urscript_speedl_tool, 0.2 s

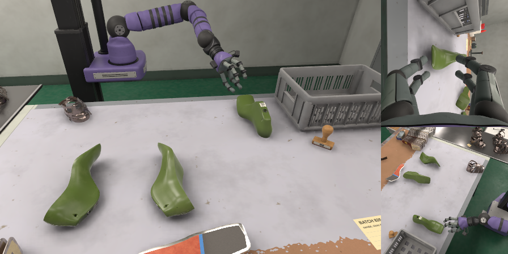R 190 438 963, 50 47 -73, 9 -86 -50, 55, tips 18 -40 146, 18 30 146, -18 31 147, -18 -40 146. Camera 528, 0 56 83, 100 0 0

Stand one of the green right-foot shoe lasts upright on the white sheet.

speedl(in_tool([-0.155, 0.059, 0.012, 0.06, 0.00, 0.61]), a=5)
rq_move(135)
set_thumb([0.000, 0.018, 0.000])
set_index([0.000, 0.006, 0.000])
set_middle([0.000, 0.000, 0.000])
set_ring([0.000, 0.014, 0.001])
